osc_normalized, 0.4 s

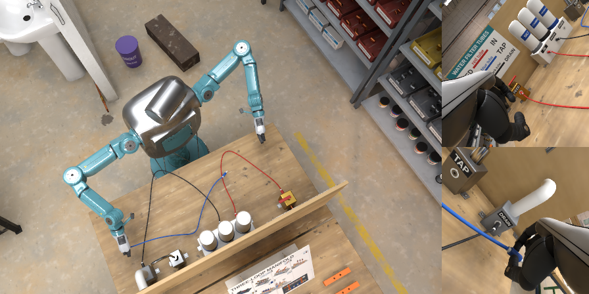R 496 -563 119, 6 -27 -96, 96 -26 13, 1, tips 17 35 106, 19 57 109, 6 45 62. L 478 339 179, 36 -5 -93, -81 47 -34, 14, tips 18 -27 106, 17 -67 108, 6 -43 74. Base. Camera 960 -244 1897, -32 21 -93, 62 79 -3

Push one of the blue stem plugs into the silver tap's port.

[-0.063, 0.056, 0.017, 0.019, -0.025, 0.437, 1.00, 0.000, 0.000, 0.000, 0.000, 0.000, 0.000, 0.000, 0.000, 0.000, 0.000, 0.000, 0.000, 0.000, 0.000, 0.000, 0.71, 0.000, 0.000, 0.000, 0.000, 0.000, 0.000, 0.000, 0.000, 0.000, 0.000, -0.002, 0.000]
